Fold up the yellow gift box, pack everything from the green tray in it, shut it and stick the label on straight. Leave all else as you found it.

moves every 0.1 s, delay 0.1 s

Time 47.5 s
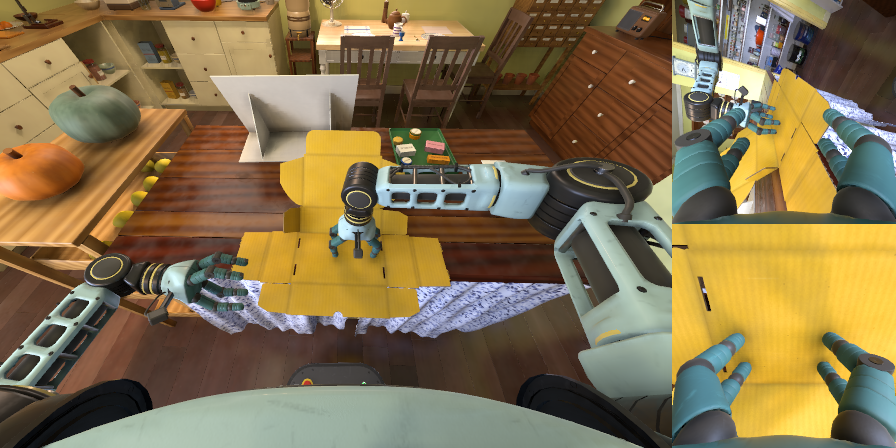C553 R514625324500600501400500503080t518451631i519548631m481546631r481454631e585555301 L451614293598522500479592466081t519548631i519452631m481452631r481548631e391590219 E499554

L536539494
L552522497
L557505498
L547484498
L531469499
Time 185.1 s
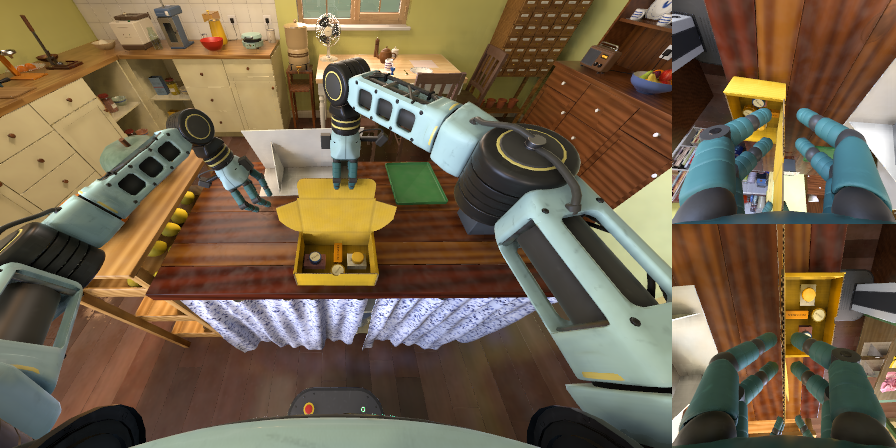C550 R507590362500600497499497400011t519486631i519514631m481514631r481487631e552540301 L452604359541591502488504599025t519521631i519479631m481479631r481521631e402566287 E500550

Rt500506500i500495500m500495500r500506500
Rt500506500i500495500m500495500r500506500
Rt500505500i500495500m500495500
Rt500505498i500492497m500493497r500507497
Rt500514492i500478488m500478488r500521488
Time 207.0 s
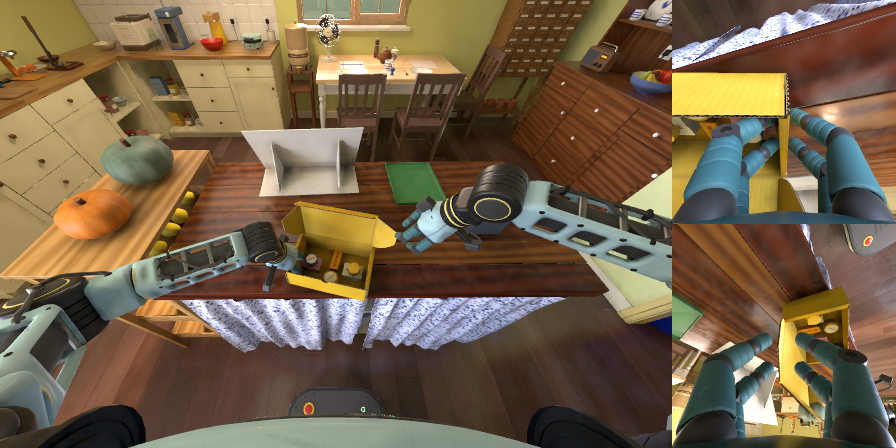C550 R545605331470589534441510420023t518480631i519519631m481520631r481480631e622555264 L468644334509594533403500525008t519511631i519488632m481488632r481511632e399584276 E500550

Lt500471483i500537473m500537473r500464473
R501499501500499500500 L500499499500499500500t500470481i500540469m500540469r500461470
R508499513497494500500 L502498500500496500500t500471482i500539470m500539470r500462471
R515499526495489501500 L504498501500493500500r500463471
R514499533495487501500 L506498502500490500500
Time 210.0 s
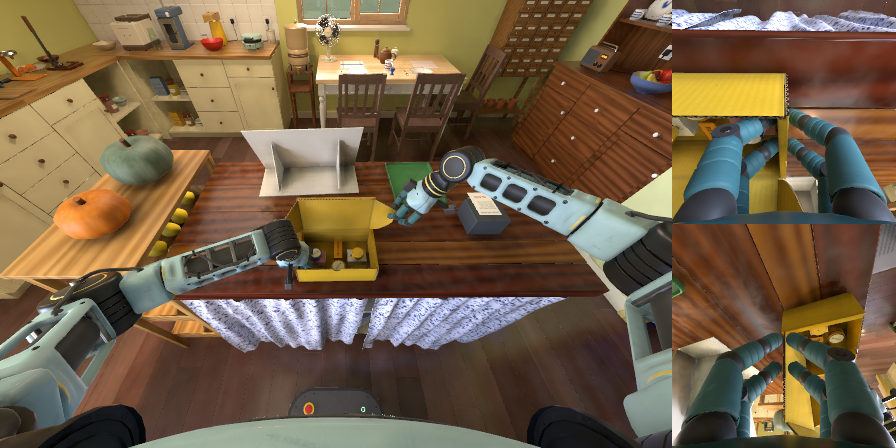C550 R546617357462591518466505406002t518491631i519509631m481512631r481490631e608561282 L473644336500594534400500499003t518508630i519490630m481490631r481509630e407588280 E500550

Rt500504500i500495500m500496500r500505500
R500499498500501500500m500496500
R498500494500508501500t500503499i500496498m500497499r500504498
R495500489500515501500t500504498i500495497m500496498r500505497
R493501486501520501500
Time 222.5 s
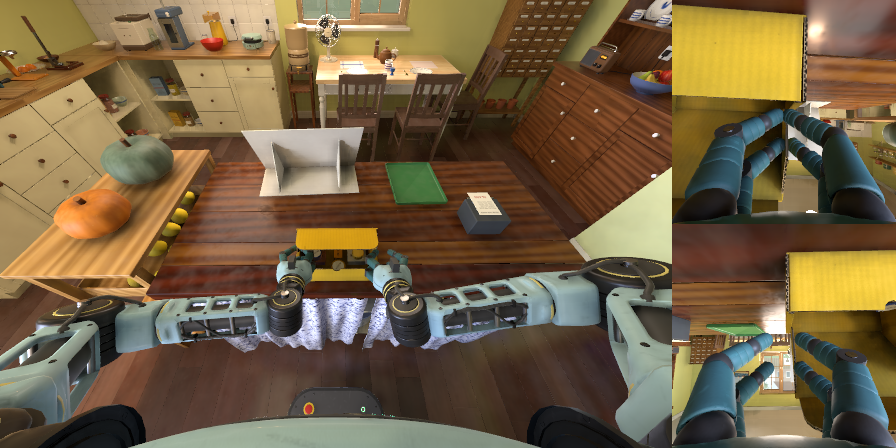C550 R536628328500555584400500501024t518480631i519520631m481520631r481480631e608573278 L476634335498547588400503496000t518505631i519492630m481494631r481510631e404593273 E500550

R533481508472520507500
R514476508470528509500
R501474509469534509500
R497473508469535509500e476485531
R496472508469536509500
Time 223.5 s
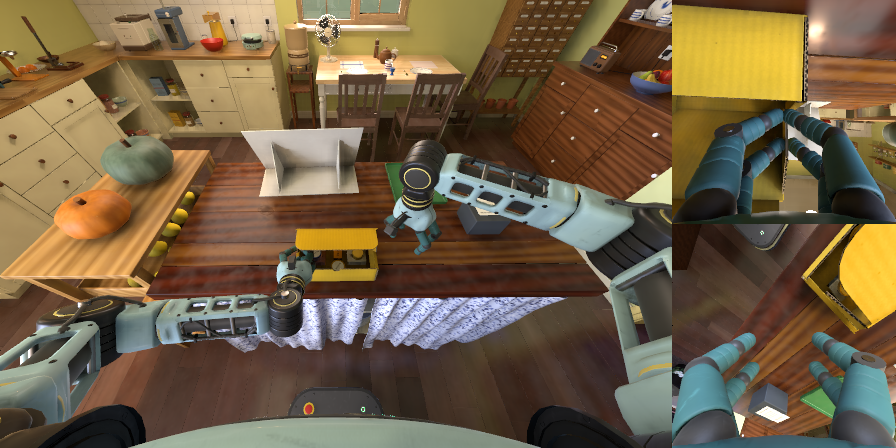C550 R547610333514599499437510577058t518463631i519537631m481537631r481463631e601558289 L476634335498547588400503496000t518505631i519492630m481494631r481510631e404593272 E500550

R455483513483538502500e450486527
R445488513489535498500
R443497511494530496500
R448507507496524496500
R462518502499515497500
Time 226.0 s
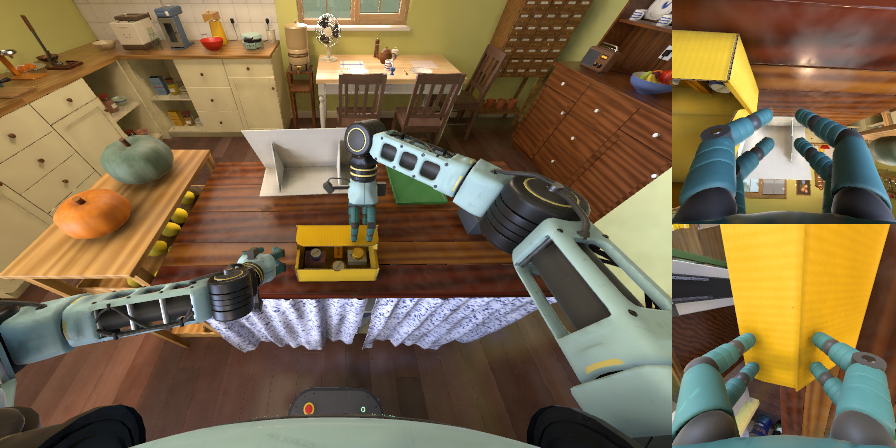C550 R517610339500594467500533594058t518463631i519537631m481538631r481463631e570558301 L456627329498568573400502496023t518519631i519481631m481481631r481519631e387577264 E500550

hold
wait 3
L501499498
L502499498
hold
hold
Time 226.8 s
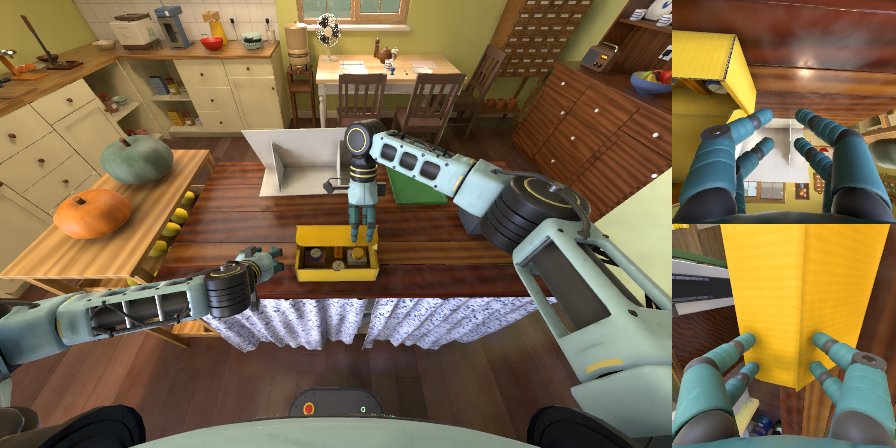C550 R517610339500594467500533594058t518463631i519537631m481537631r481463631e570558301 L455627329498569572400502495023t518519631i519481631m481481631r481519631e386576263 E500550

hold
R501505496508500500500
R501509495515500500500m500499499
R501513493520500500500
R501514494521500501500i500499500e526499494
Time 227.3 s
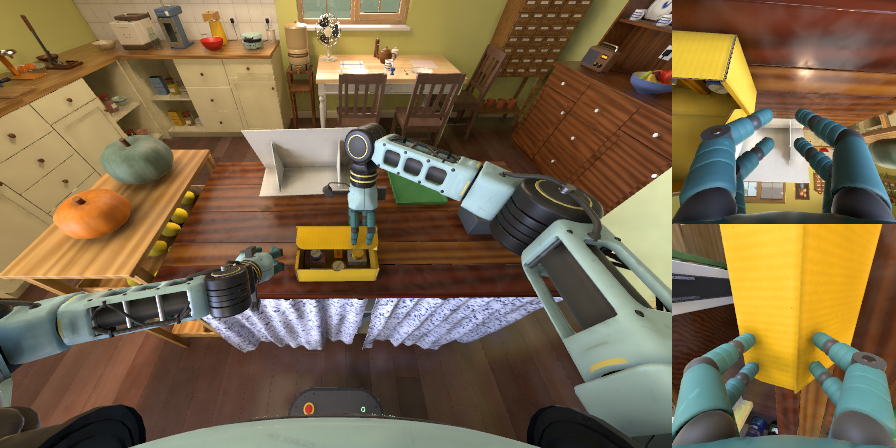C550 R517612339501598478500522598058t518463631i519537631m481537631r481463631e574558301 L456627329498569572400502495023t518519631i519481631m481481631r481519631e386576263 E500550

R501515498519500501500i500499501
R501516504516500501500
R501517508
R500517508506500500500m500500501
R501516502508500500500i500499500r500501500
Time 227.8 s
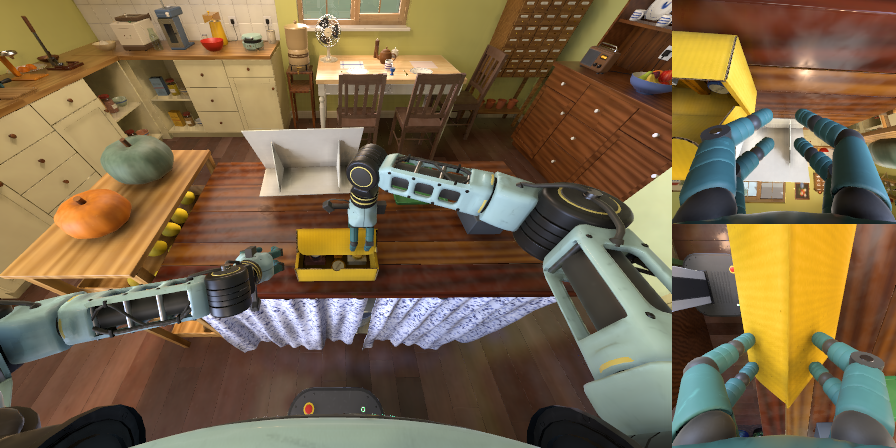C550 R517619341500600502500498600058t518462631i519537632m481537630r481462631e582559299 L456627329498569572400502495023t518519631i519481631m481481631r481519631e386576264 E500550

R501515494513500500500
R501516488517500501500
R501518486518500501500t501501501i500500499
R501521487518500500500
R501522489515500500500t500502501
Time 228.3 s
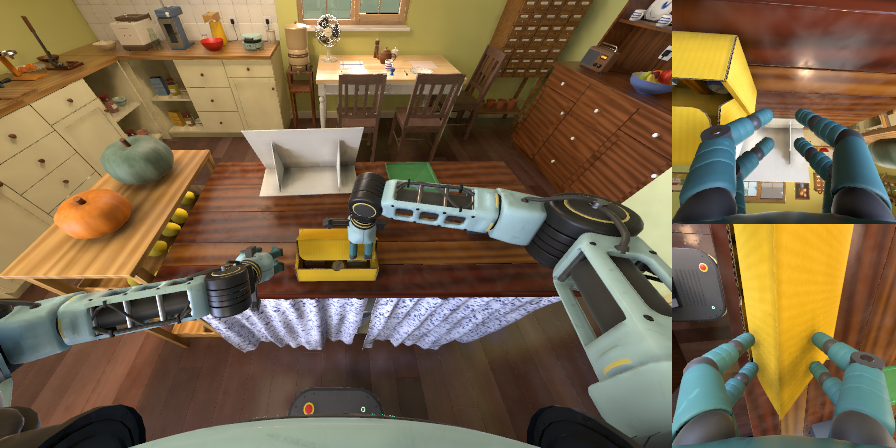C550 R517627339500597522500478597059t519462631i519537631m481537631r481462631e586561297 L456627329498569572400502495023t518519631i519481631m481481631r481519631e386576264 E500550

R500521492508500500500
R500519494500500501500t500502500r500502501
R501515495492500500500t500503499i500495500m500495500r500505500
R501511495487500500500t500506499i500490500m500490499r500510499
R501508496482500500500
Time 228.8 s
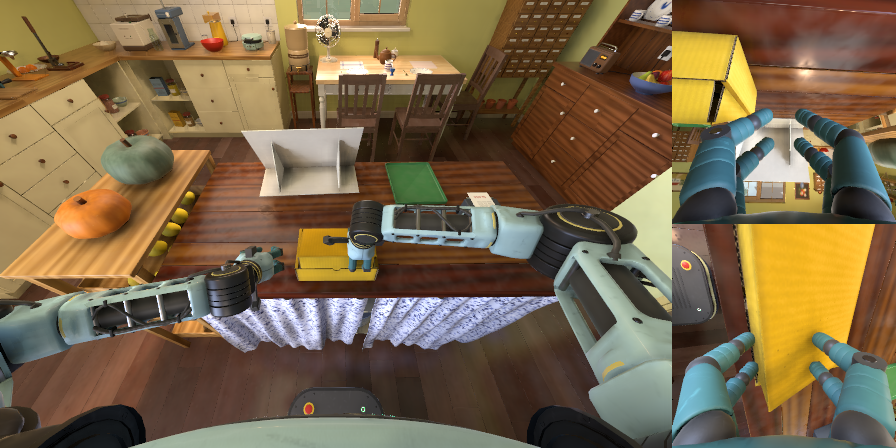C549 R517634336500596528500472596057t519463631i519537631m481537631r481463631e588565296 L456627329498569572400502495023t518519631i519481631m481481631r481519631e386576264 E500550

R501505497479500500500e487500505 L499499500498500500500t500502500i500498500m500498500r500502500
R501506497477500500500t500506499i500489499m500489499r500510499 L492495501489499500500
R501508497478500500500t500505499i500491499m500492499r500507499 L484491503479497499500
R500507498484500500500t500503500i500494500m500497500r500505500 L478488504471496497500
R500500498t500495501i500507501m500508501r500493501 L477486505467495497500
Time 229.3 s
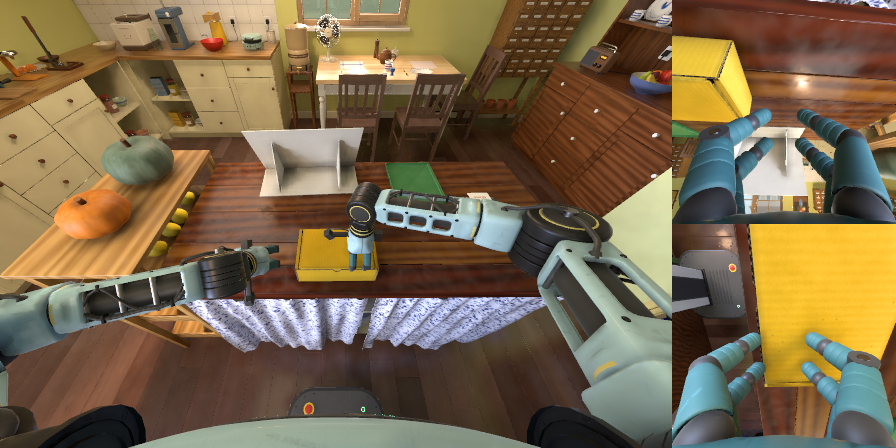C550 R517638334500600498500502600043t519470630i519529630m481527630r481471630e583567297 L452626330497579561400501493026t518521631i519479631m481479631r481521631e385574265 E500550

R501478498t500493501i500510501m500510501r500491501 L477485505466495496500
R504458498499498500500i500512500 L478485505466495496500
R512455498500491500500i500505500 L478485505467495496500e509491520
R521465498500483501500t500507500i500493500m500493500r500507500 L479486504469496497500e512494522
R532479498501474501500t500512500i500488500m500488500r500512500 L486490503478497498500e510494518
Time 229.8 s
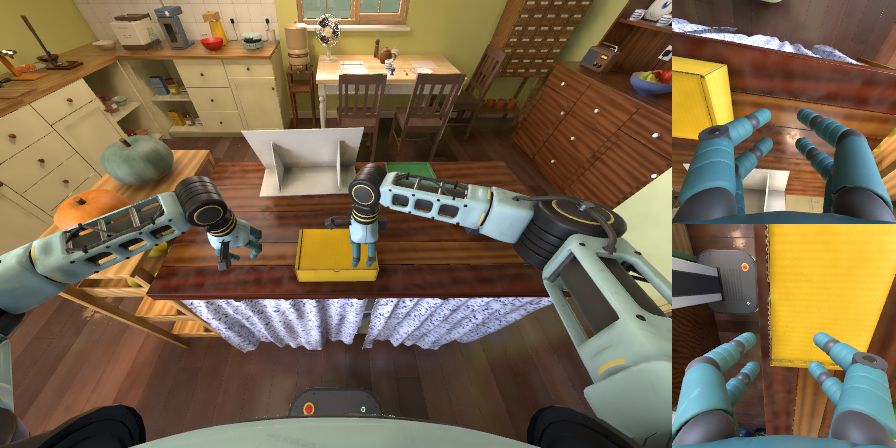C550 R519626333500600494494506600059t519463631i519539631m481536631r481464631e584563297 L441621331499599515401501484026t518521631i519479631m481479631r481521631e386567269 E500550

R541488498501468501500t500512500i500488500m500488500r500512500 Le507498511
R547493497501463501500t500506500i500488500m500490500r500507500
R550494496501460501500t500506500i500495500m500495500r500506500 L501498498499500500500
R551495496501459501500i500495500m500496500e535490478
R551495497501459501500t500507498i500491497m500491497r500511497
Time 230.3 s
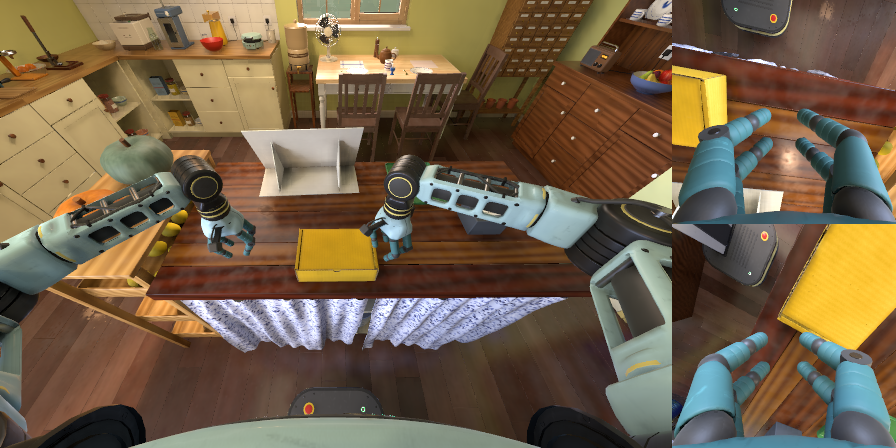C550 R537621332501600496445503583031t519477631i519524631m481523631r481476631e598559291 L439619331500600500402500483026t518521631i519479631m481479631r481521631e388566273 E500550

R551495497501459501500t500502500i500498500m500499500r500502500
R551495497501459501500t500499500i500499500
R550495497502459501500t500498501i500502501m500503501r500497501
R547495497502461501500t500499500
R533497497501472500500
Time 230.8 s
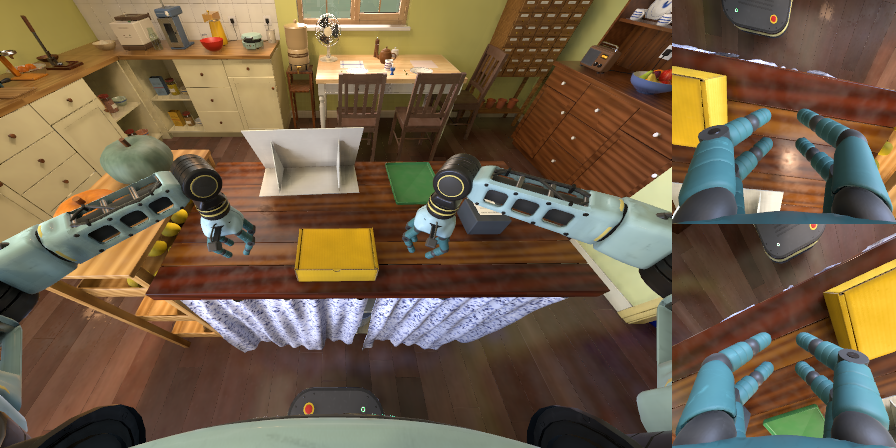C550 R560619332500600499406500535025t519479631i519520631m481521631r481480631e612556279 L438618331500600500402500483026t518521631i519479631m481479631r481521631e388566274 E500550

R517498498
hold
hold
hold
hold
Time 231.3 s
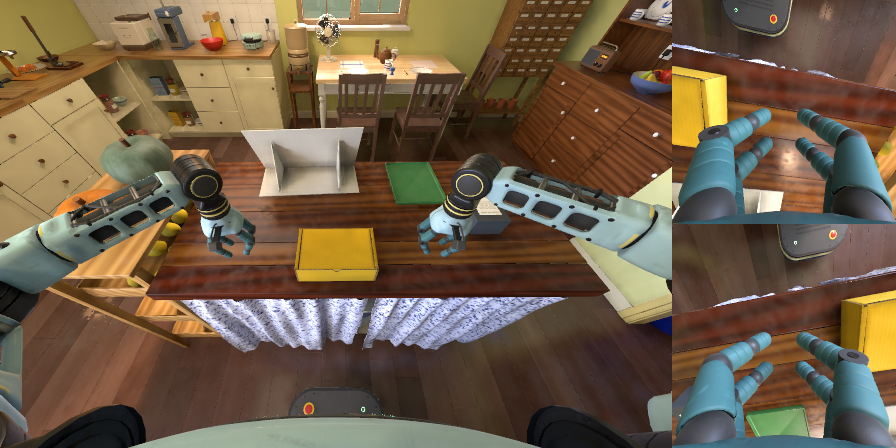C550 R566618331500600500401500517025t519479631i519521631m481521631r481479631e616555274 L438619331500600500402500483026t518521631i519479631m481479631r481521631e388566274 E500550

hold
R500499498
hold
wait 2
B500499500
B500496501
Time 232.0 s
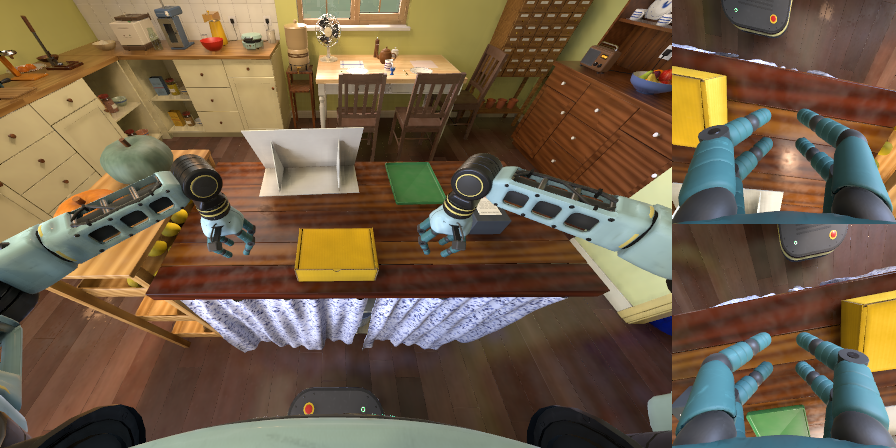C550 R566618331500600500401500517025t519479631i519521631m481521631r481479631e616555274 L438619331500600500402500483026t518521631i519479631m481479631r481521631e388566274 E500550

B499491501
B499485502
B499480502
B498475503
B498471503
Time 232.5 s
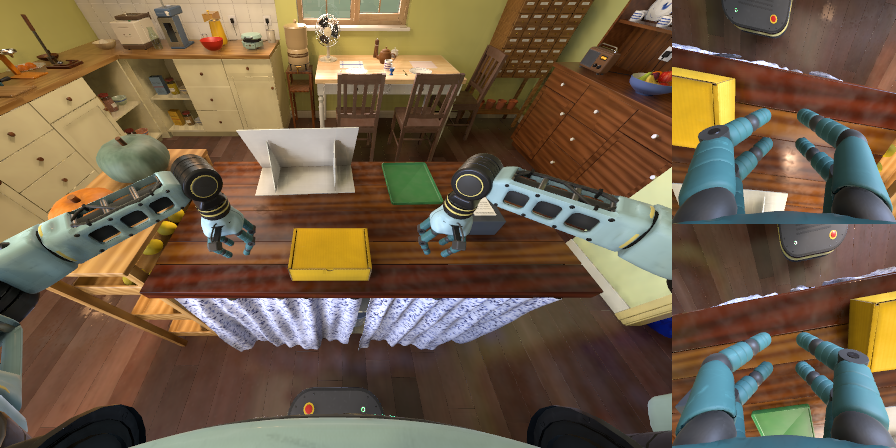C550 R566618331500600500402500517025t519479631i519521631m481521631r481479631e616555274 L439619331500600500402500483026t518521631i519479631m481479631r481521631e387566274 E500550

B498467504
B498462505
B497458505
B497454505
B497450506
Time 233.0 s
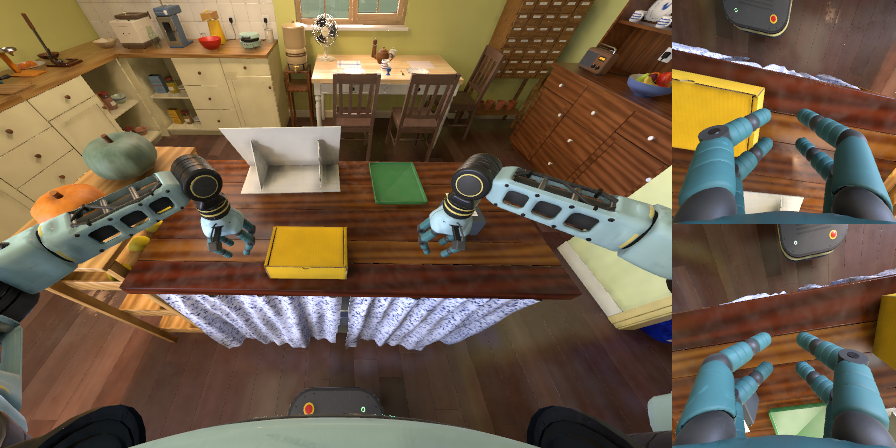C550 R566618331500600500402500517025t519479631i519521631m481521631r481479631e614555274 L439619331500600500402500483026t518521631i519479631m481479631r481521631e386566274 E500550

B496447507
B496444507
B496441507
B496438507
B496437507
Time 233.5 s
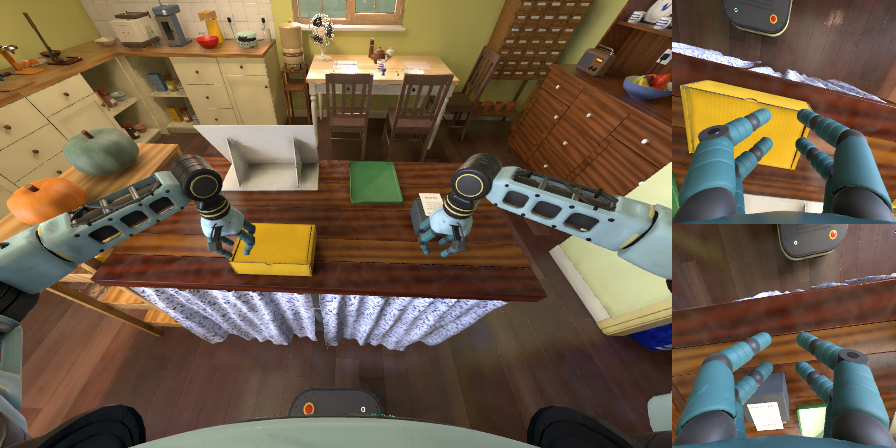C550 R566618331500600500402500517025t519479631i519521631m481521631r481479631e613555274 L439619331500600500402500483026t518521631i519479631m481479631r481521631e385566274 E500550

B496435508
B496433508
B496432508
B496432508
B496431508
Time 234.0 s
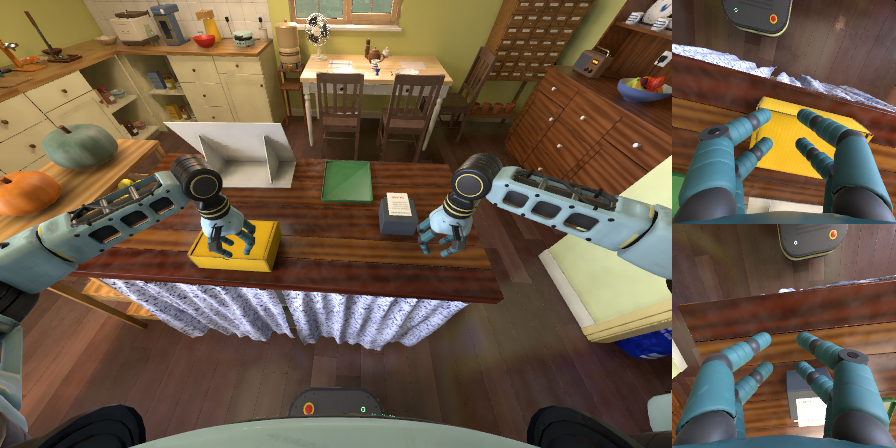C550 R566618331500600500402500517025t519479631i519521631m481521631r481479631e613555274 L438619331500600500402500483026t518521631i519479631m481479631r481521631e384566274 E500550

B496431508
B496431508
B496432508
B496434508
B496435508
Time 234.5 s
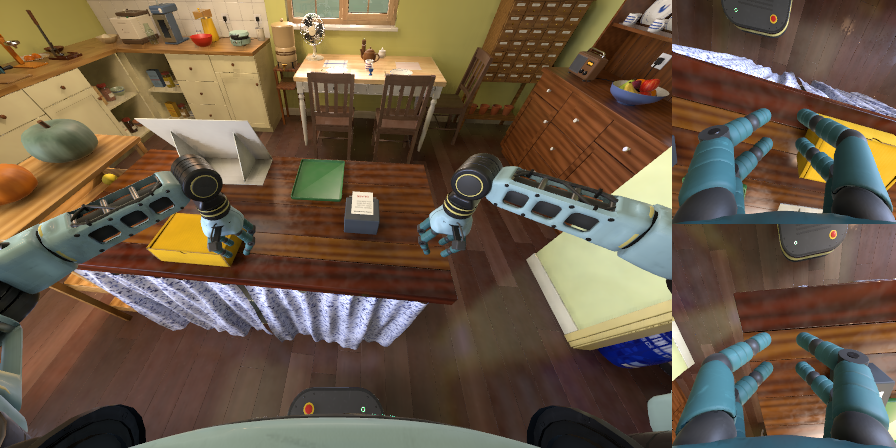C550 R566618331500600500402500517025t519479631i519521631m481521631r481479631e612555274 L438618331500600500402500483026t518521631i519479631m481479631r481521631e384566274 E500550

B496437508
B496439508
B496442507
B496444506
B497448506
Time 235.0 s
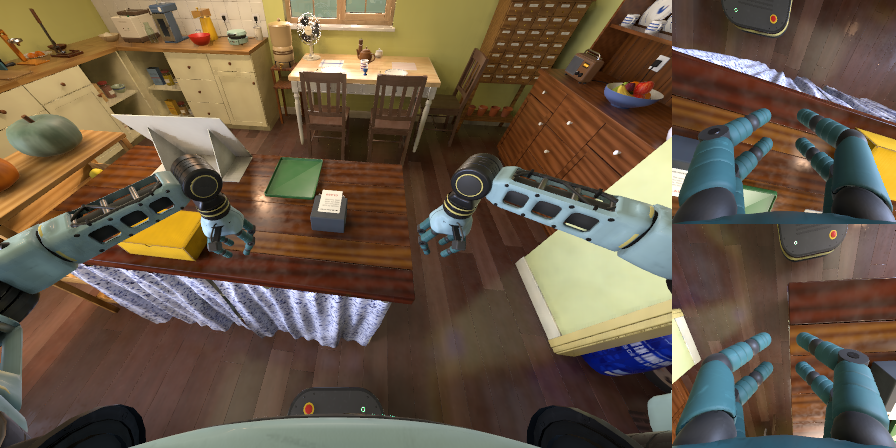C550 R566618331500600500402500517025t519479631i519521631m481521631r481479631e613555274 L438618331500600500402500483026t518521631i519479631m481479631r481521631e385566274 E500550

B497451506
B497455506
B497459505
B498463504
B498467504
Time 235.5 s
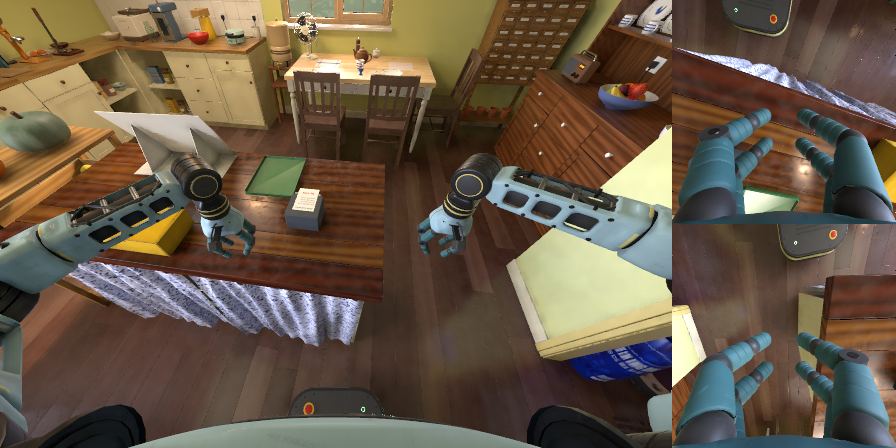C550 R566618331500600500401500517025t519479631i519521631m481521631r481479631e613555274 L438618331500600500402500483026t518521631i519479631m481479631r481521631e385566274 E500550

B498472504
B498477503
B499481502
B499486501
L498500499 B499491501
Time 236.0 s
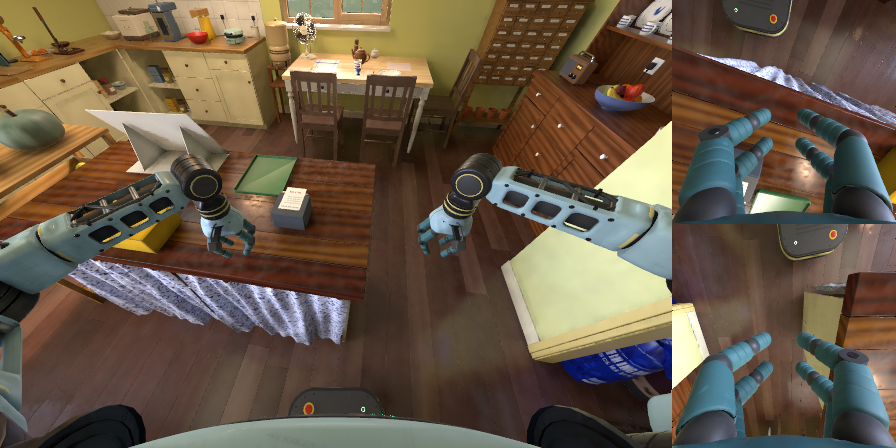C550 R566618331500600500401500517025t519479631i519521631m481521631r481479631e615555274 L438618331500600500402500483026t518521631i519479631m481479631r481521631e386566274 E500550

hold
B500497503
B500494509
B499489518
B499484525
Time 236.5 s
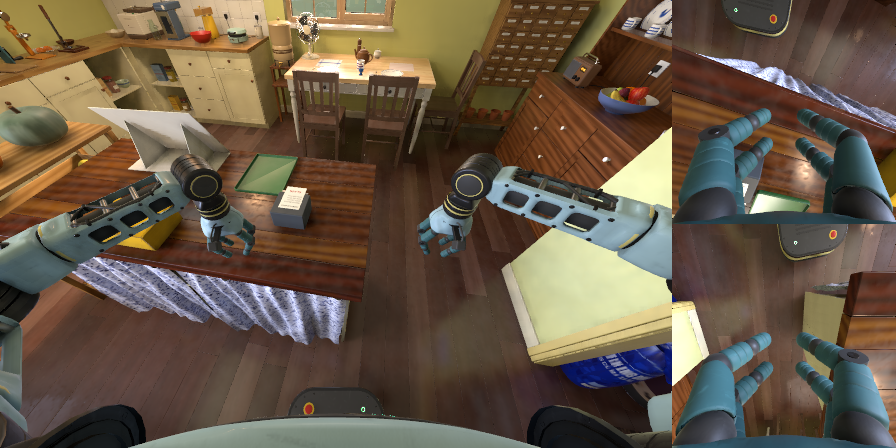C550 R566618331500600500402500517025t519479631i519521631m481521631r481479631e617555273 L439619331500600500402500483026t518521631i519479631m481479631r481521631e389566274 E500550

B499478532
B499473539
B499469546
B499465552
B499462557
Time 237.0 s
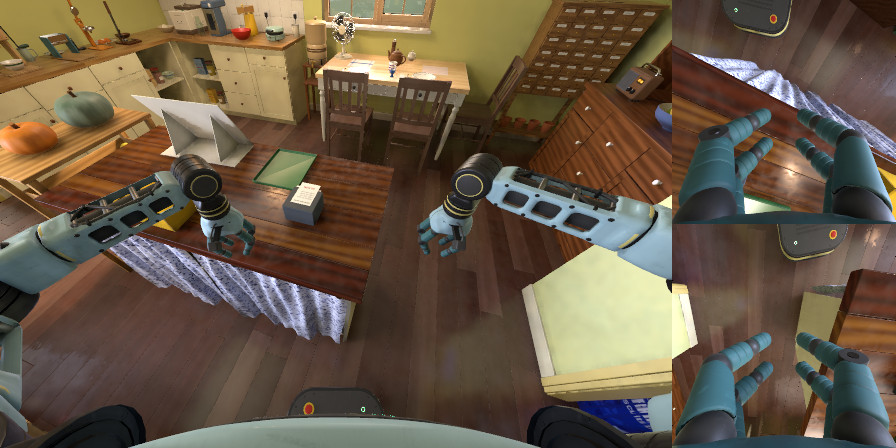C550 R566618331500600500402500517025t519479631i519521631m481521631r481479631e615555272 L438619331500600500402500483026t518521631i519479631m481479631r481521631e387566276 E500550

B499458562
B500455567
B500452572
B500449576
B500447579
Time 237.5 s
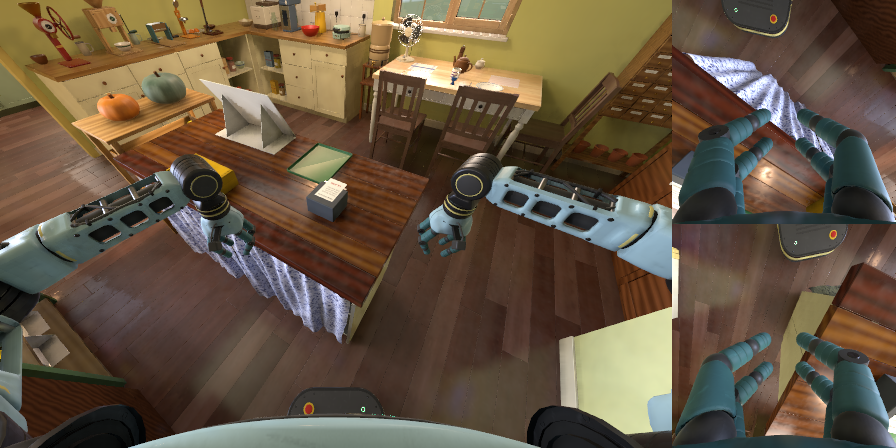C550 R566618331500600500402500517025t519479631i519521631m481521631r481479631e616555274 L438619332500600500402500483026t518521631i519479631m481479631r481521631e388566274 E500550

B500446580
B500445582
B500444583
B500443584
B500444583
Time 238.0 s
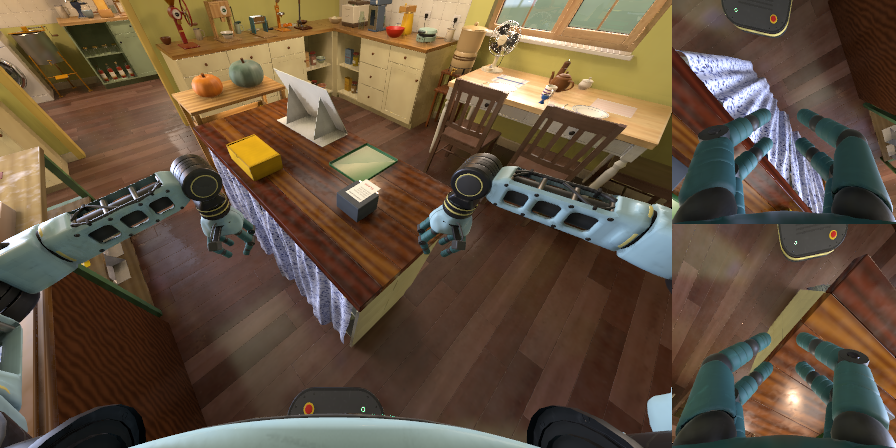C550 R566618332500600500402500517025t519479631i519521631m481521631r481479631e615555271 L438619332500600500402500483026t518521631i519479631m481479631r481521631e387566278 E500550

B500445582
B500446580
B500448578
B499450575
B499452571
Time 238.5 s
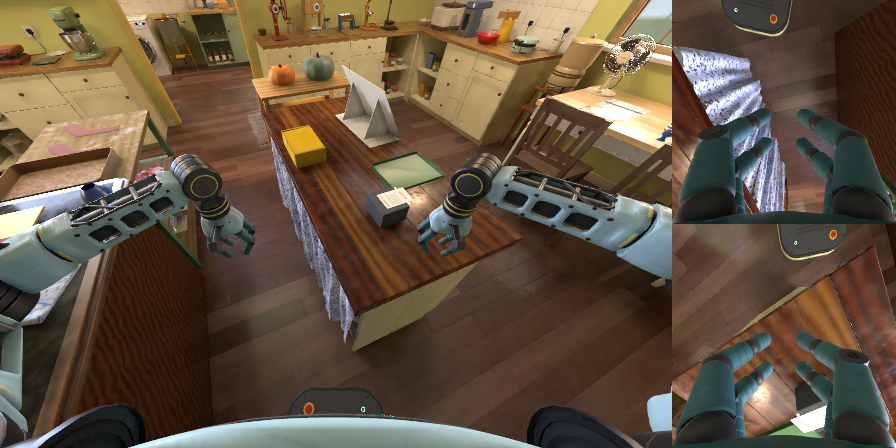C550 R566618332500600500402500517025t519479631i519521631m481521631r481479631e615555271 L438618332500600500402500483026t518521631i519479631m481479631r481521631e387566278 E500550

B499455567
B500459562
B499462556
B499466550
B499470545
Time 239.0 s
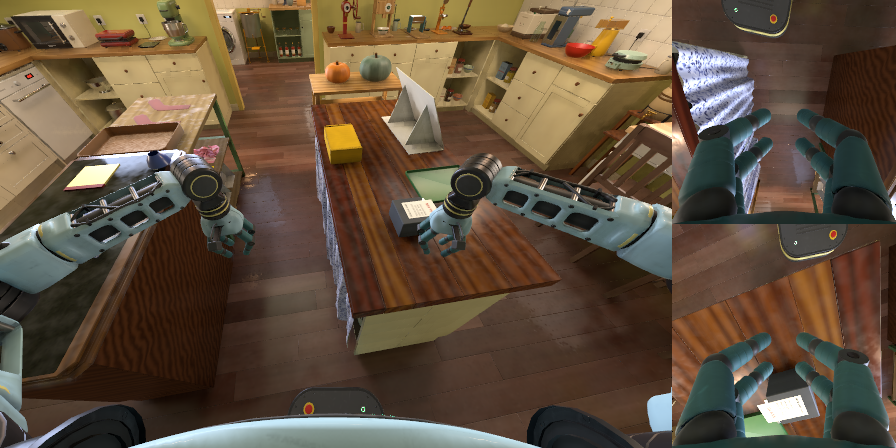C550 R566618331500600500402500517025t519479631i519521631m481521631r481479631e615555272 L438619332500600500402500483026t518521631i519479631m481479631r481521631e387566276 E500550

B499475538
B499479531
B499484523
B499489516
B500495508
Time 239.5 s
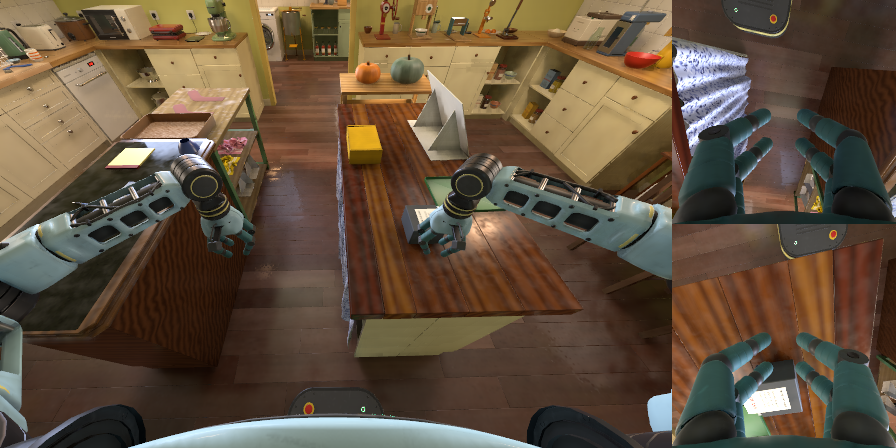C550 R566618331500600500401500517025t519479631i519521631m481521631r481479631e615555273 L438618331500600500402500483026t518521631i519479631m481479631r481521631e387566274 E500550

B500497503
B499494504
B498487509
B497479514
B496471518
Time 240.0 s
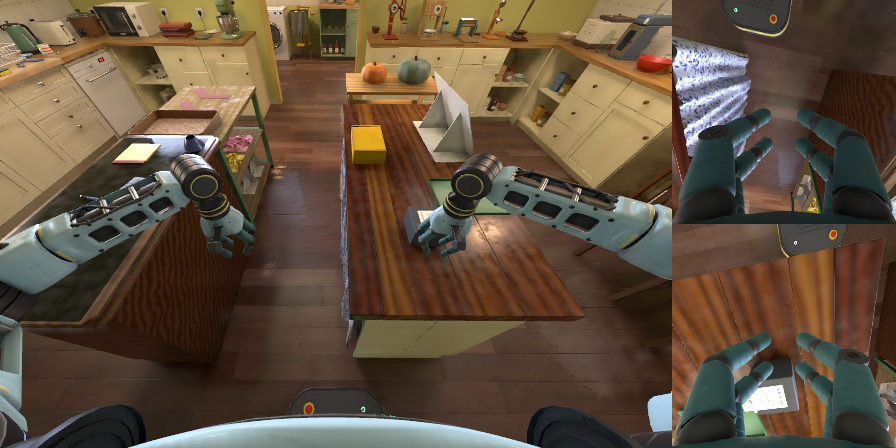C550 R566618331500600500401501517025t519479631i519521631m481521631r481479631e617555273 L439619331501600500402500483026t518521631i519479631m481479631r481521631e389566274 E500550

B495465522
B495459526
B495453529
B494448533
B493444536
